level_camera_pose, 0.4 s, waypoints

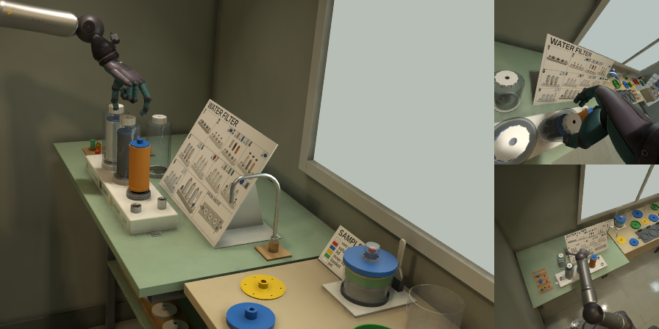R -285 486 1668, 0 100 0, 97 0 -23, 66, tips 15 6 124, 23 88 125, 7 87 125, -10 40 66, -22 39 59. Base. Camera 744, 3 35 94, 100 -8 0
R429622667500600500597500477066t500500500i500500500m500500500r500500500l500500500 B500500500

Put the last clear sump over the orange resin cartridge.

R439625693500600500599500515053t500507500i500495500m500495500l500500499
